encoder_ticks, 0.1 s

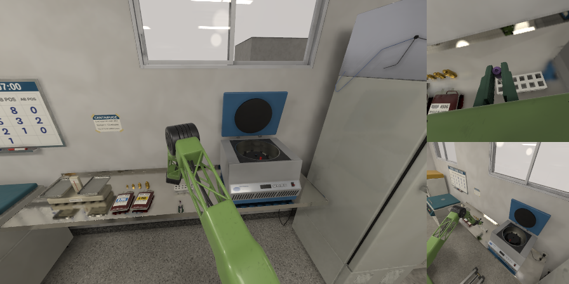R joints -17 61 91 -149 32 -17, 1111 257 167, 85 -2 -53, -3 -100 0, 15. Torso joints 834. Base. Camera 30 177 951, 89 -18 -43, -20 -98 0
1852,2737,3079,355,2409,1853,15,834,0,0,2048

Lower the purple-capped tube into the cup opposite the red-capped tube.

1868,2704,3088,397,2392,1817,0,834,0,0,2048
